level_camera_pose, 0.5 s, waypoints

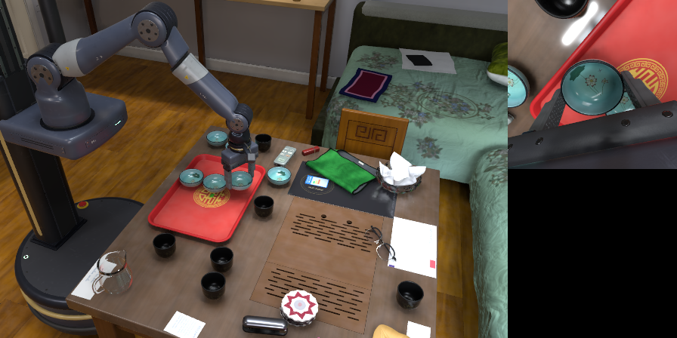R -39 861 1090, -1 100 0, -76 -1 -65, 80. Base. Camera 930, 0 60 80, 100 -1 0
R490715522499600500424499435080 B500500500

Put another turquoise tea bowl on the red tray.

R490723522499600500424499435076
